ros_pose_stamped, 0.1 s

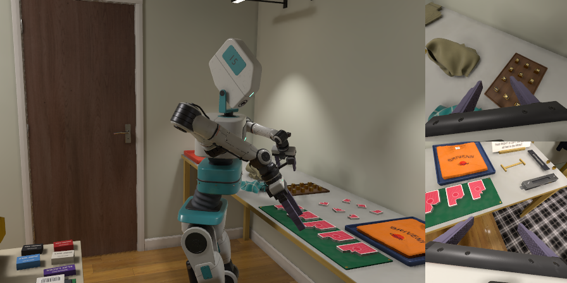R 382 -421 164, 57 1 -82, 0 -100 -1, 128. L 367 505 135, 18 59 -79, 96 -29 0, 80. Base. Camera 269 -1782 664, -15 97 -17, 99 15 2
right_pose: {position: {x: 0.3816, y: -0.4212, z: 0.1642}, orientation: {x: -0.954, y: 0.002, z: -0.300, w: 0.004}}
right_gripper: {position: 0.1276}
left_pose: {position: {x: 0.3668, y: 0.5052, z: 0.1346}, orientation: {x: -0.760, y: -0.563, z: -0.262, w: 0.193}}
left_gripper: {position: 0.0800}
base: {forward: 0.0000, left: 0.0000, turn_left: 0.000}

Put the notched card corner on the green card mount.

right_pose: {position: {x: 0.3812, y: -0.4210, z: 0.1645}, orientation: {x: -0.954, y: 0.003, z: -0.300, w: 0.003}}
left_pose: {position: {x: 0.3668, y: 0.5056, z: 0.1345}, orientation: {x: -0.760, y: -0.563, z: -0.263, w: 0.192}}
base: {forward: -0.0106, left: 0.0006, turn_left: -0.126}
